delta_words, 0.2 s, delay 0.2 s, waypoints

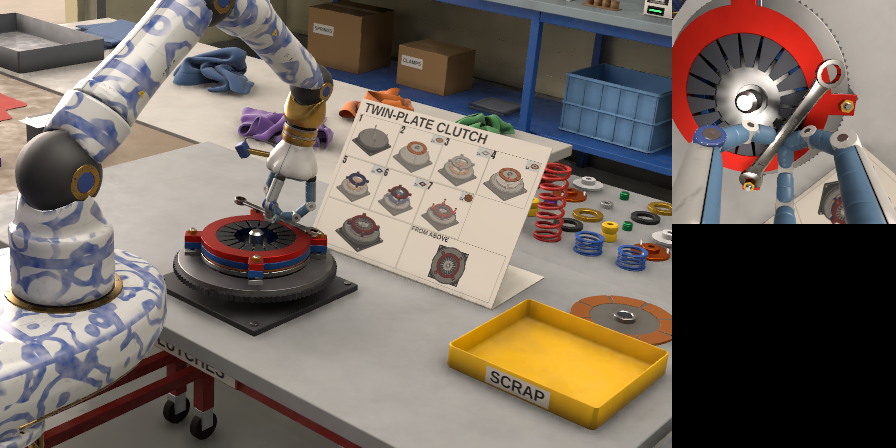R -62 708 1760, -18 98 -4, 41 11 91, 7, tips 0 -19 134, 6 6 132, -6 5 133. Base. Camera 822, 2 37 93, 100 -6 0

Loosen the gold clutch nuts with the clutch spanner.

R right 6 down 1 near 1 tipleft 1 close 7t500510494i491492492m508492493 B500500500
